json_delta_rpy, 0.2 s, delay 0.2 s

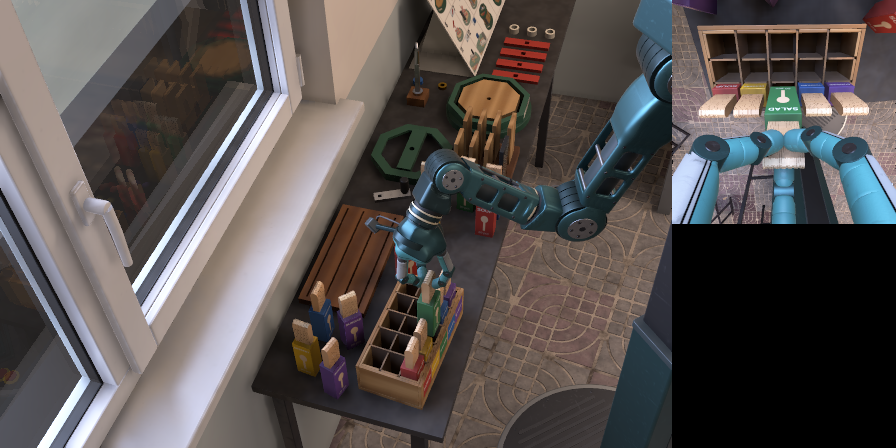R 206 379 252, -3 -4 -100, 18 -98 3, 10, tips 0 -9 149, 7 4 150, -20 11 153. Base. Camera -703 859 1527, 64 -23 -73, -42 -90 -9

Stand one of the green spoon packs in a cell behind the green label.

{"arm": {"position": {"x": -0.1, "y": -0.1, "z": -1.6}, "grip": 0.00, "thumb": {"thumb_x": 0.0, "thumb_y": -1.1, "thumb_z": 0.1}, "index": {"index_x": 0.0, "index_y": 1.0, "index_z": 0.0}}}
